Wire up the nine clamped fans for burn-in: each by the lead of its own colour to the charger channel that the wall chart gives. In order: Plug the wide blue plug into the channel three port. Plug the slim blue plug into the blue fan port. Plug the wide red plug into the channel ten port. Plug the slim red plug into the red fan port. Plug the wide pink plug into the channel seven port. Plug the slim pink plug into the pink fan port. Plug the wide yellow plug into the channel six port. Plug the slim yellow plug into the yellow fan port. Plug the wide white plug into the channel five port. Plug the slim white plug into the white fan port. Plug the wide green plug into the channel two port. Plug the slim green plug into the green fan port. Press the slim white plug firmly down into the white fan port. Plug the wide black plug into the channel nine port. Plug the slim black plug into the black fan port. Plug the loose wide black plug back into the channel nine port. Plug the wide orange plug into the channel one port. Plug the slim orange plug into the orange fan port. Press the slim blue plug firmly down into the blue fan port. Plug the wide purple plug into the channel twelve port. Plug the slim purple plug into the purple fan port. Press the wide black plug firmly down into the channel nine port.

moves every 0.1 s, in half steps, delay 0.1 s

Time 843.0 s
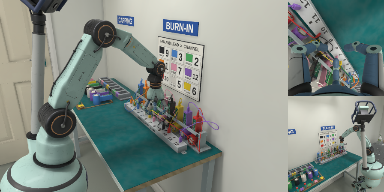C521 R510630526501600501414500552044t500470633i526515632m474515632e453521480

R430460448
R438464454
R449470462
R462478470
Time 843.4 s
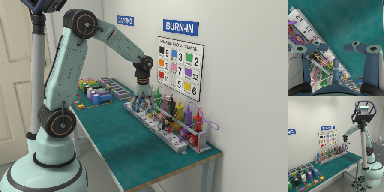C521 R495621515501600501414500552044t500470633i526515632m474515632e438512468

R479488484
hold
hold
hold
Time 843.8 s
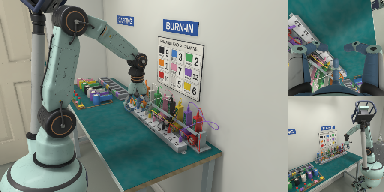C521 R490618511500600500414500552044t500470633i526515632m474515632e433510464

hold
hold
hold
hold
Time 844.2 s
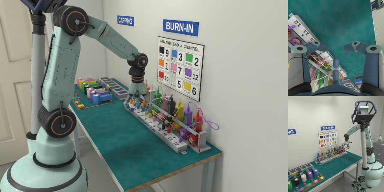C521 R490618511500600500414500552044t500470633i526515632m474515632e433510464

hold
hold
hold
hold
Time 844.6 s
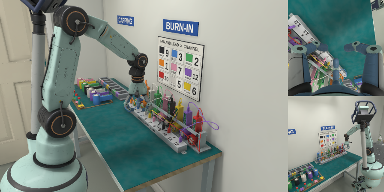C521 R490618511500600500414500552044t500470633i526515632m474515632e433510464

done
